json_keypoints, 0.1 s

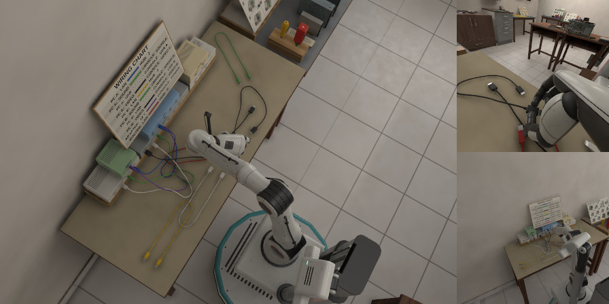R 475 -287 39, 16 -42 -90, -93 -36 0, 5, tips 25 47 154, 26 83 156, 9 64 89, -14 61 79, -32 59 72. Base. Camera 204 416 1973, 13 -31 -94, -85 -52 6
{"arm": {"points": [456.1, -236.8, 146.7, 486.9, -282.2, 39.2, 463.5, -291.2, 39.3], "thumb": [24.7, 47.2, 153.9], "index": [25.9, 82.9, 156.4], "middle": [9.2, 64.2, 88.6], "ring": [-14.2, 61.1, 79.4], "little": [-31.5, 59.1, 72.0]}, "base": [0.0, 0.0, 0.000]}

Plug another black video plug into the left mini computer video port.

{"arm": {"points": [456.4, -241.1, 152.0, 484.6, -287.6, 44.6, 465.9, -294.7, 44.6], "thumb": [25.7, 53.6, 151.9], "index": [27.0, 76.4, 153.3], "middle": [9.2, 64.2, 88.5], "ring": [-14.4, 61.1, 79.3], "little": [-30.8, 59.1, 72.4]}, "base": [0.0, 0.1, 0.000]}
